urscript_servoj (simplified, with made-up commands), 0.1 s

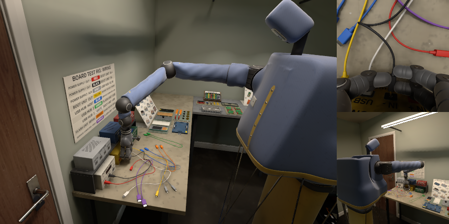R joints 90 27 -112 88 -71 0 64, 811 -156 26, -2 -6 -100, 5 100 -6, 3, tips 0 -14 158, 15 10 159, -15 12 160. Torso joints 796. Base. Camera 531 771 739, 4 -92 -38, -100 -6 5
servoj([1.5691, 0.4704, -1.9542, 1.5324, -1.2463, -0.0024, 1.1117])
rq_move(250)
set_thumb([0.000, -0.014, 0.158])
set_index([0.015, 0.010, 0.159])
set_middle([-0.015, 0.012, 0.160])
set_torso([0.796])
set_base([0.000, 0.000, 0.0000])

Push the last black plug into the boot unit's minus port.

servoj([1.5684, 0.4683, -1.9546, 1.5250, -1.2453, -0.0024, 1.1065])
rq_move(255)
set_thumb([0.000, 0.001, 0.148])
set_index([0.015, -0.002, 0.152])
set_middle([-0.015, -0.001, 0.152])
set_base([0.000, 0.000, 0.0001])
